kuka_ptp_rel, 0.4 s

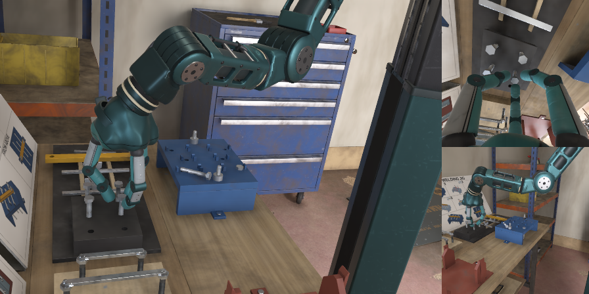R joints -55 27 74 -27 -71 -137, 407 389 71, 0 0 -100, -97 -24 0, 22, tips 0 -19 152, 17 10 152, -16 9 152. Torso joints 737. Base. Camera 213 987 442, 7 -91 -40, -98 -14 13

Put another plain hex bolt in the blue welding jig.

GRIP(13.2)
SET_thumb({thumb_x 0.0, thumb_y 4.0, thumb_z 0.1})
SET_index({index_x -3.9, index_y -2.9, index_z 0.0})
SET_middle({middle_x 4.4, middle_y -2.0, middle_z -0.1})
